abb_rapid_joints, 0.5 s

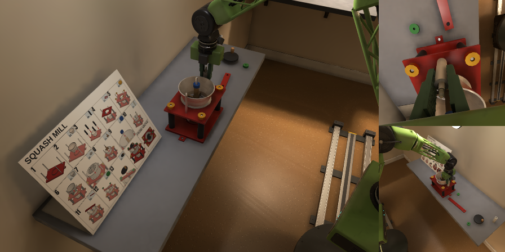R joints -6 29 102 0 49 78, 809 85 146, 0 0 -100, -95 -31 0, 18. Torso joints 549. Base. Camera 247 839 855, 45 -53 -72, -76 -66 1
MoveAbsJ [-6.4,29.4,102.1,0.0,48.6,78.1], vmax, fine, tool0;
g_MoveTo 18.1;
Set_torso [549.0];
Set_base [0.0,0.0,0.0];

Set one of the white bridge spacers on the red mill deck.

g_MoveTo 34.2;
